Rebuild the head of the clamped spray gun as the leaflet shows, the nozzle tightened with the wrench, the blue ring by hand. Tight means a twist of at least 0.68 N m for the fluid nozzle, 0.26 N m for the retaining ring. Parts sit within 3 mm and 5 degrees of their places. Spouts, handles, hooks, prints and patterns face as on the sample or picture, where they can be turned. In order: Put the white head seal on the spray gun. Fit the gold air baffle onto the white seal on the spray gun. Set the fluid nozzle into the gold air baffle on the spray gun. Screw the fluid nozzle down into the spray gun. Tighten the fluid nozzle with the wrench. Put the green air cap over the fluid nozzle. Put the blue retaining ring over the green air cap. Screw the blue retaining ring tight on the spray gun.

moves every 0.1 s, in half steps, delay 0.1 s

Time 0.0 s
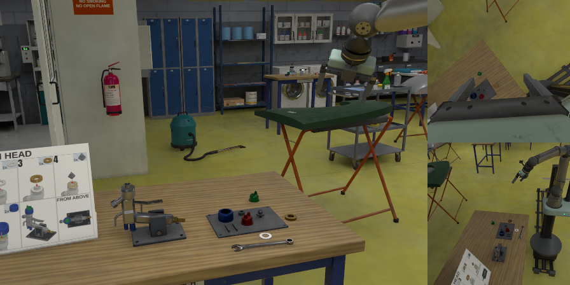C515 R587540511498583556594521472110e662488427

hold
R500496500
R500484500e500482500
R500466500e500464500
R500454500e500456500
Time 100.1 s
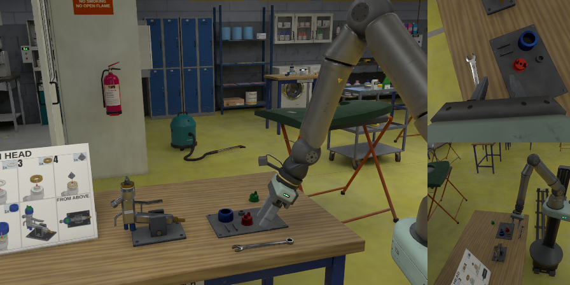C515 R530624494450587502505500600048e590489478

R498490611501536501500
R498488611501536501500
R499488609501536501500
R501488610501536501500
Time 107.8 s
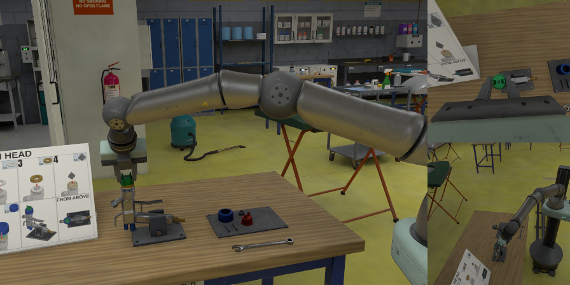C515 R439589489488586550597500522029e534529445

R500502500
hold
hold
hold
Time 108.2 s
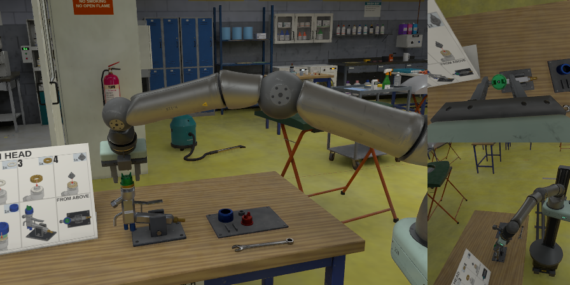C515 R439590489488586550597500522046e534528445

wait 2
R500484500
R501464501
R510438504500496500500
R525428508500492500516
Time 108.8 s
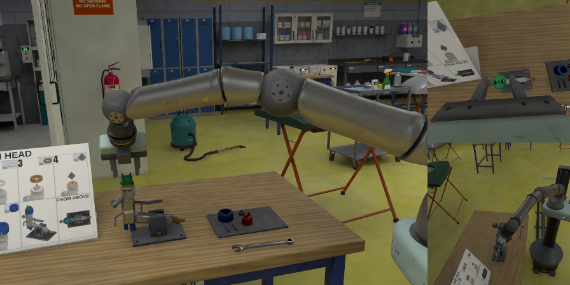C515 R439584490488586550597500523046e534527445

R545458516500486500500
R561502522500482500500
R571532528500480500500e563416516
R577546528500478500500
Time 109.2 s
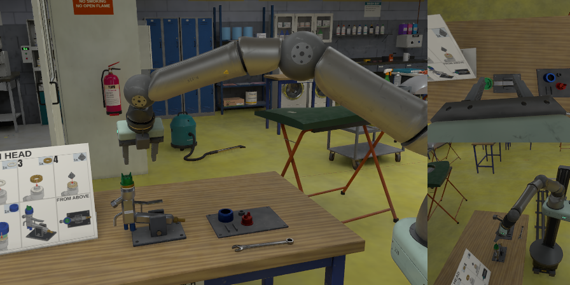C515 R450578494482586549594500534062e545509448

R580556528499476499500
R581560529499476499500
R581560526499476499500
R581560526499476499500
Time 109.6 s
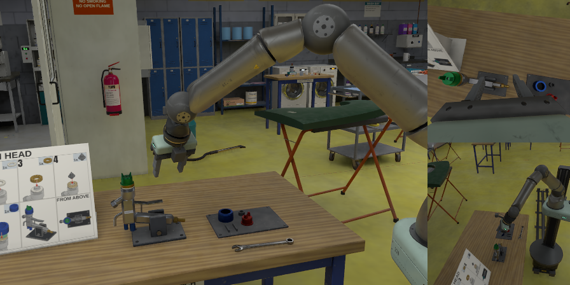C515 R468591500474586544586500551062e557496452

R580560528500478500500
R580558528500478500500
R580558528499476499500
R580558531499476499500
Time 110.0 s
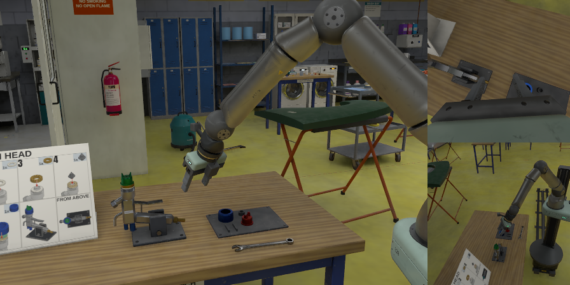C515 R485604506466586539576500565062e565492456

R578560527500478500500
R572560524500478500500
R556554518500482500500
R532542512500492500500
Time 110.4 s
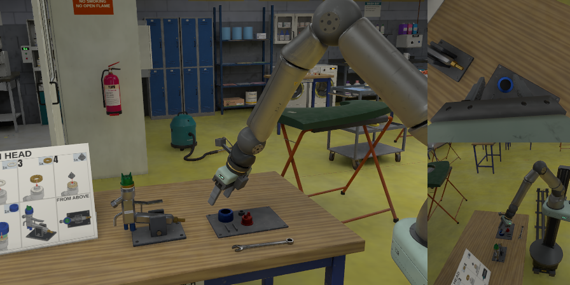C515 R502617512460586532563500577062e565492458

R513526503500496500500
hold
R501502501
hold
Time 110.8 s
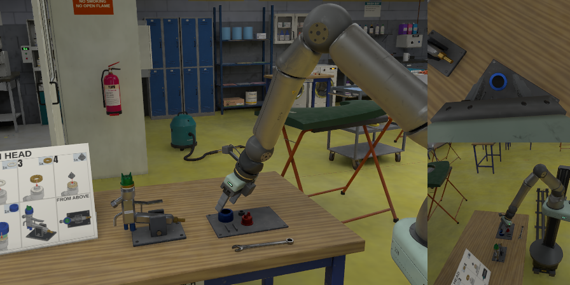C515 R505622513459586531561500579062e559496455

hold
hold
R497508500
R496518499
R496528499
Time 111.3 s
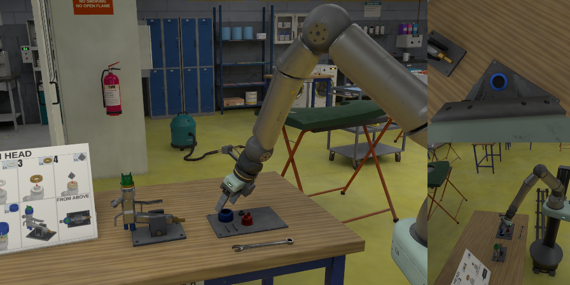C515 R505622513459586531561500579062e558497455

R499530499
R499524499
R500516500
hold
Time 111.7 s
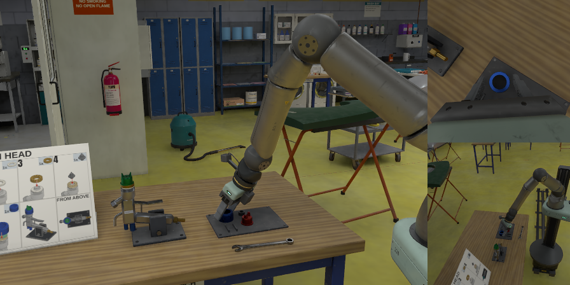C515 R504628513459586531561500579062e553501453

R499502501
hold
hold
R501500499500500500460
R501500499500500500460
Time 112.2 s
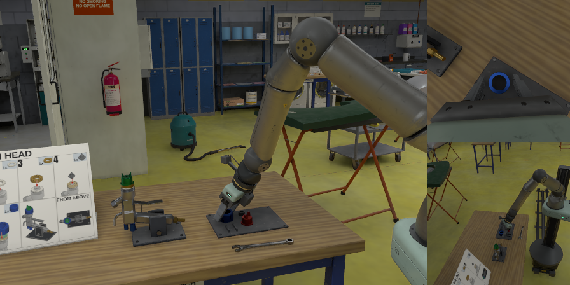C515 R504629513459586531561500579062e552502453

R500500500500500500460
hold
hold
R500500500500500500460
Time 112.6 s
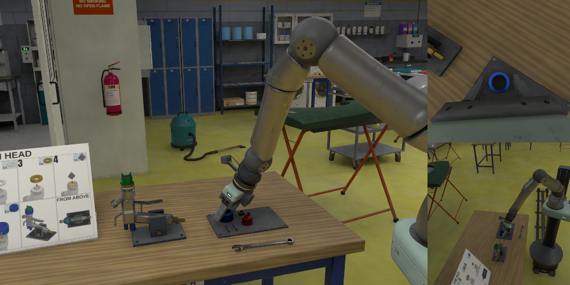C515 R504629513459586531561500579056e552502453

R500500500500500500490
R500500500500500500490
R500500500500500500490
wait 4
R496486499
R491472498500496500500
R483466493500490500500
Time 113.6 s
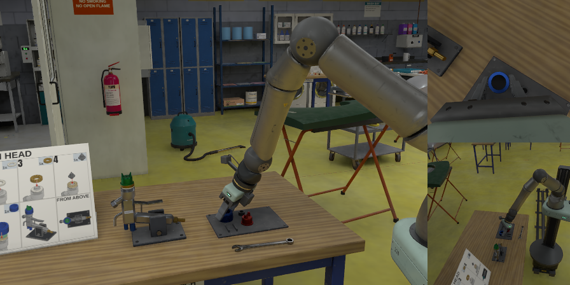C515 R504629513459586531561500579045e553501453

R474468490500486500500
R471470488500482500500e553478552
R472470489499482499500e570484581
R471472490499482499500e581496599
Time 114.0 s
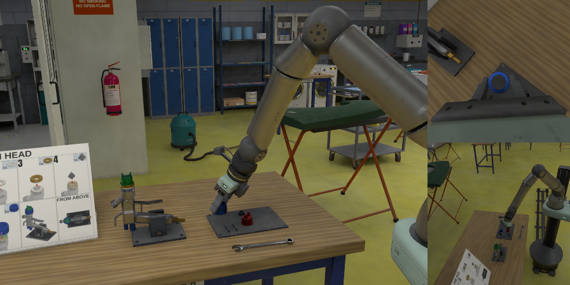C515 R499621511457586527552500585045e562496460

R468472491501482501500e579510597
R468472488499482501500e563516577
R468470488499482501500e544516555
R468476485499482501500e532520542
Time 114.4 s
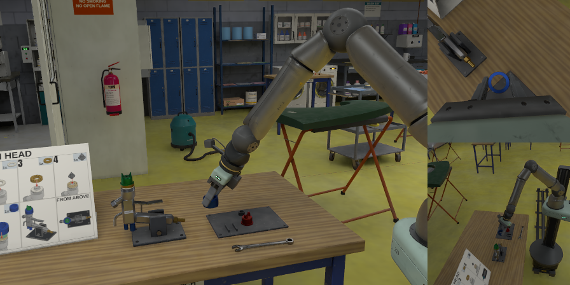C515 R493616509454586522542499591045e578497479

R458468481499476501500e533532550
R439452475500466500500e537552567
R426440472500458500500e525564568
R422434471499454501500e505566552
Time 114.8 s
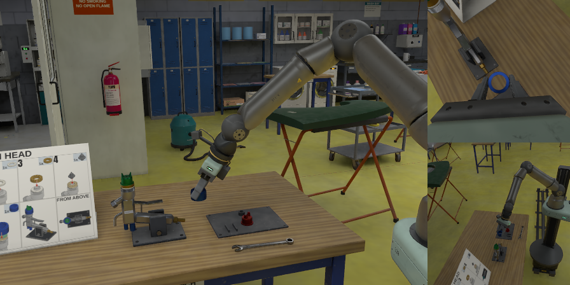C515 R482607505451586512522500597045e585504491

R423434469499454501500e485564535
R423436469499454501500
R423438469500454503500
R423438469501454501500
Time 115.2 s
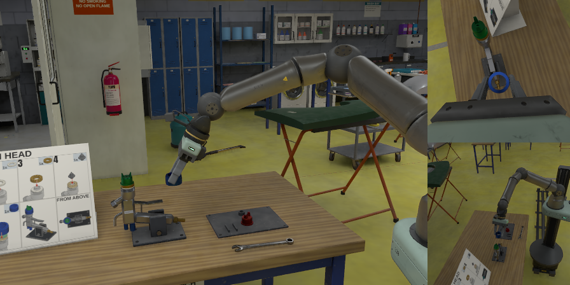C515 R465592498450586493488501599045e582519500

R423436469501454501500
R423438469501456501500
R433454473500460500500
R446480479500468500500
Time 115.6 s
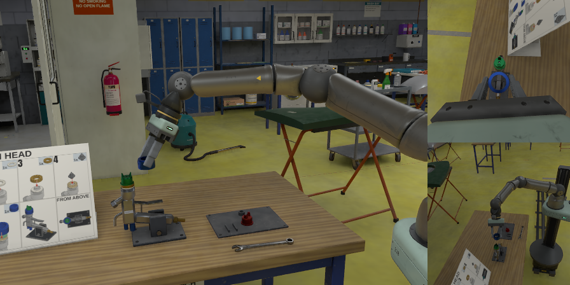C515 R451580492454586478458500591045e565530494

R454498486501472501500
R467510489501480501500
R483524493500490500500
R496524502
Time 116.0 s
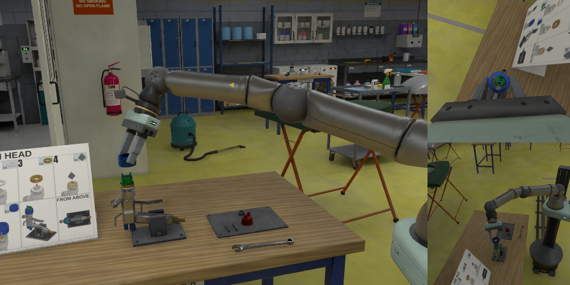C515 R439576487461586467437500577045e547539479

hold
R500502503
hold
R500502500
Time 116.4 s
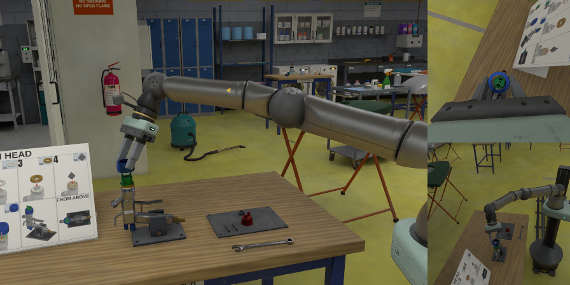C515 R438580487461586466435500576045e545541478

hold
hold
hold
R500512500
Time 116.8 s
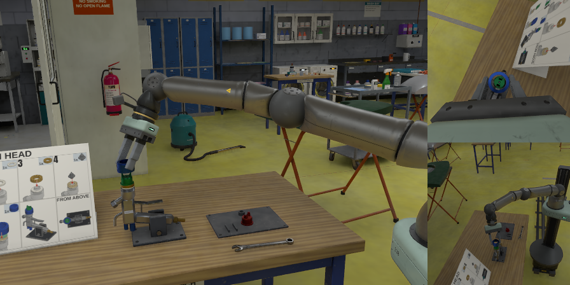C515 R438580487461586466435500576045e545541478

R500526500
R500536500
R500536500
R500530500
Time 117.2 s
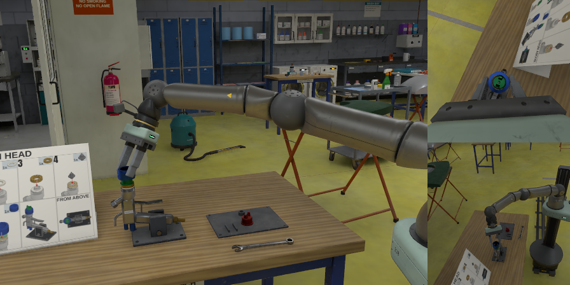C515 R438586487461586466435500576045e546543480

R500522500
R500516500
R500514500
R500514500
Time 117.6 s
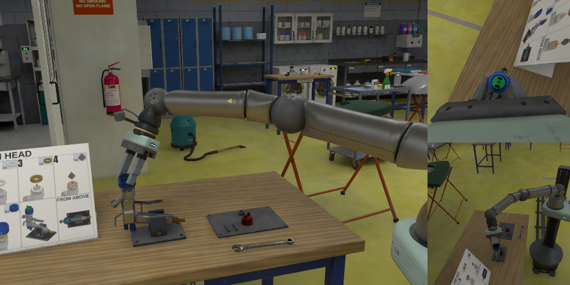C515 R438591487461586466435500576045e547546482

R500512500
R500508500
hold
hold
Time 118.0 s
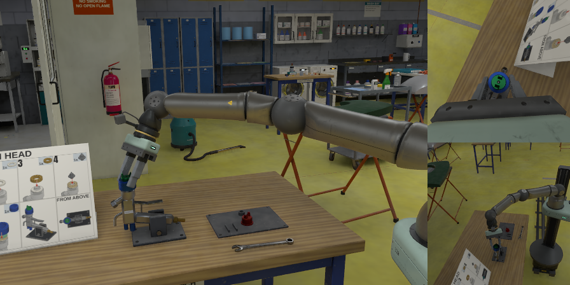C515 R438593487461586466435500576045e547546482

R499504501500518500500
R497502503500538500500
R497502503500554500500
R499502504500566500500
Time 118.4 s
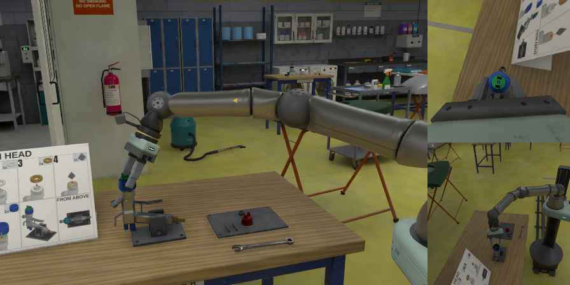C515 R438593487456586475451500587045e551543486

R499502504500570500500
R499502504501570499500
R499502504501570499500
R500502503501570499500
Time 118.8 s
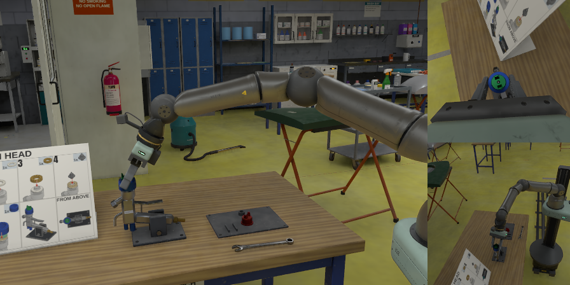C515 R437593488449586501502500600045e557530487

R500502503501570499500
R502502504501570499500
R502502504501570499500
R503502503501570499500
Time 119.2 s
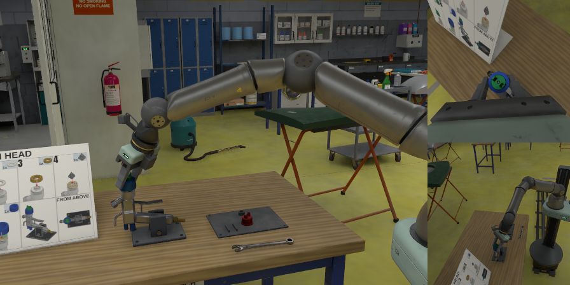C515 R438593489456586527553500585045e552519474

R503502503500570497500
R501502501499570499500
R501502501500570500500
R501502501501568499500
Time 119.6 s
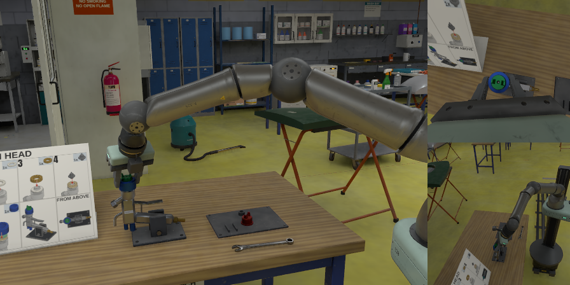C515 R438593490473586544586501551045e542523461

R501502501499552499500
R500502500500534500517
R500502500500516500500
R500502500499504499500
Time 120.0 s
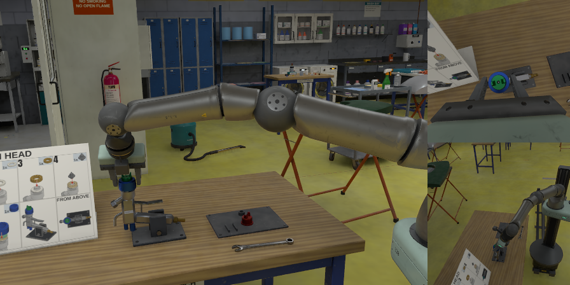C515 R439593490493586551599501513051e533537450

hold
R500502497500496500500
R499500499500478500500
R497500500500458500500
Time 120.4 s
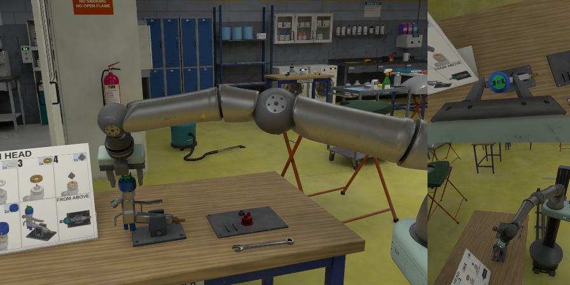C515 R439593489492586551599500515062e532538450

R497498500500438500500
R497500497499424499500
R497498497497418500500
R497500497499418501500
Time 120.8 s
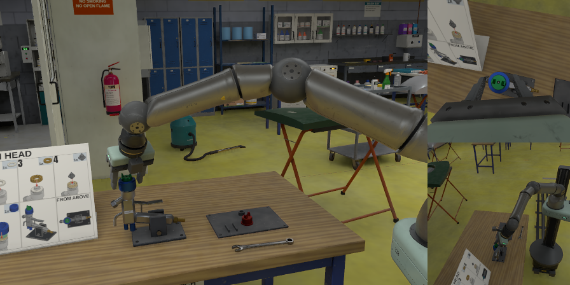C515 R438593489470586541580499561062e542523461

R498498496500418500500
R498498496499416499500
R497500497497416500500
R499502499497418500500
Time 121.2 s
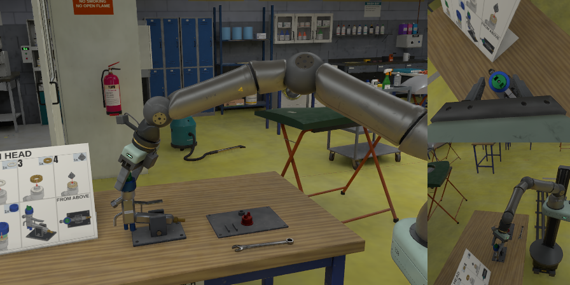C515 R438593488452587514528499596062e553521477

R499500499500418500500
R500500497500416500500
R501500496500416500500
R501500496500420500500
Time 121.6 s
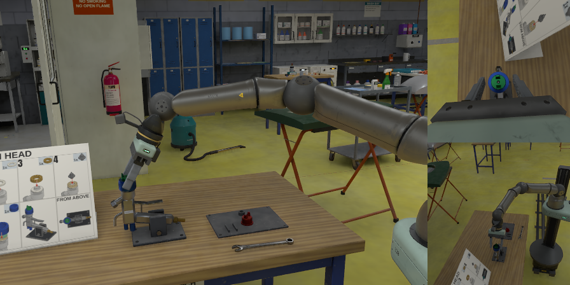C515 R438592488453587483465500594062e556535488

R501502496500438500500
R500504497500460500460
R501500499500480500460
R501500499500494500460
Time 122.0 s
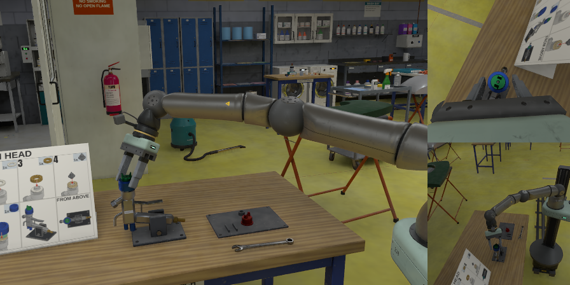C515 R438593487464587465431500572046e546547480

R500500503500498500490
R499500501500502500490
R499500501500520500490
R497500503500538500500
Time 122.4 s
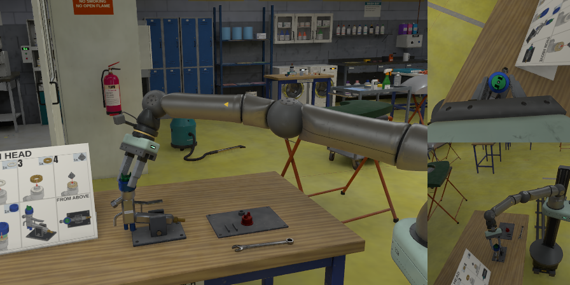C515 R438593487464587466432500573045e544548479

R499500504500556500500
R499500504500568500500
R499500504500572500500
R499500504501572499500e512426481
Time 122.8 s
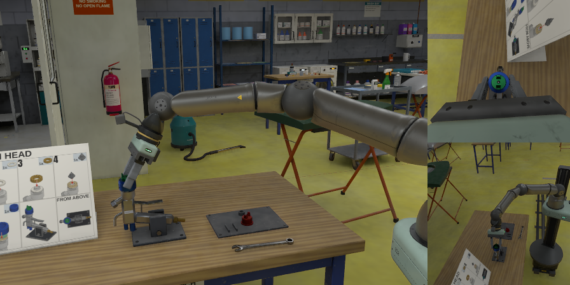C515 R438593488452586485470500595045e555539488

R499500504501572499500
R502502504500572500500
R502502504500572500500
R502502504501572499500
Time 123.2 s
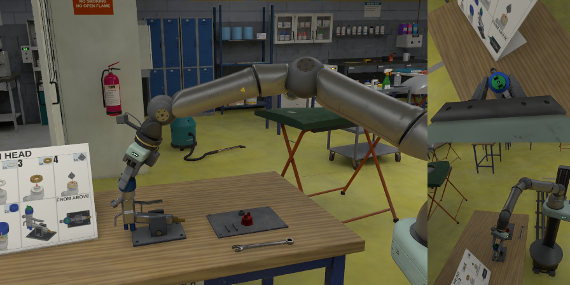C515 R437593488451586512525500597045e555524481

R503502503500572497500
R503502503499574499500
R503502503500574500500
R503502503500572500500
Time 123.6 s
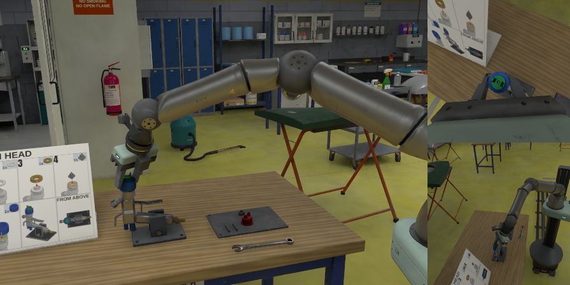C515 R438593489465586536573500569045e547519467

R501502501499572499500
R501502501499570499500
R501502501500554500500
R500502500500534500500
